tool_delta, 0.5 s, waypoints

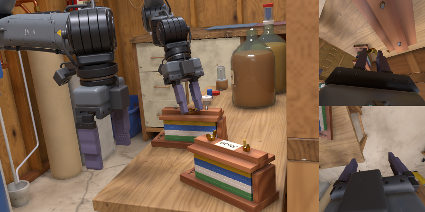R -114 239 598, 0 100 0, -37 0 -93, 94. L 56 261 886, 14 91 -39, 94 1 35, 30. Base. Camera 1111, -3 27 96, 99 10 0

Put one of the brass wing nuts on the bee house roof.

R501500500500500500500 L517538483509417508470 B500500500
